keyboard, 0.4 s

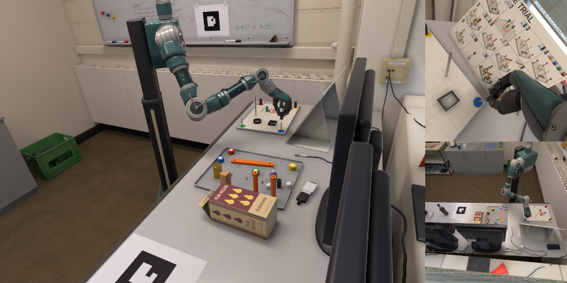R 279 569 1232, 0 100 -1, 99 0 -11, 6, tips 15 35 125, 25 56 125, 7 56 125, -10 43 56, -22 42 51. Base. Camera 1420, -5 49 87, 99 10 0

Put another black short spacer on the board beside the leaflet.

> a1 f10 w2 q1 x6
